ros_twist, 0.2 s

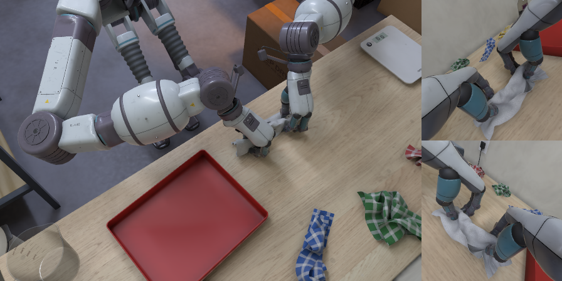R 722 -68 874, -5 8 -100, 95 31 -2, 0, tips 23 44 153, 30 66 154, 6 61 153. L 718 62 876, -4 -8 -100, -95 30 1, 10, tips 23 -42 153, 30 -74 154, 6 -70 154. Base. Camera 1069 -467 1790, -41 29 -87, 58 82 0

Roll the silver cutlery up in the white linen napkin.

right_twist: {linear: {x: -0.001, y: 0.000, z: 0.012}, angular: {x: 0.00, y: 0.00, z: 0.00}}
right_gripper: {position: 0.000}
right_thumb: {thumb_x: 0.000, thumb_y: 0.000, thumb_z: 0.000}
right_index: {index_x: 0.000, index_y: 0.000, index_z: 0.000}
right_middle: {middle_x: 0.000, middle_y: 0.000, middle_z: 0.000}
left_twist: {linear: {x: -0.001, y: 0.000, z: 0.015}, angular: {x: 0.00, y: 0.00, z: 0.00}}
left_gripper: {position: 0.000}
left_thumb: {thumb_x: 0.000, thumb_y: 0.000, thumb_z: 0.000}
left_index: {index_x: 0.000, index_y: 0.000, index_z: 0.000}
left_middle: {middle_x: -0.003, middle_y: 0.006, middle_z: -0.004}
cmd_vel: {linear: {x: 0.000, y: 0.000}, angular: {z: 0.00}}
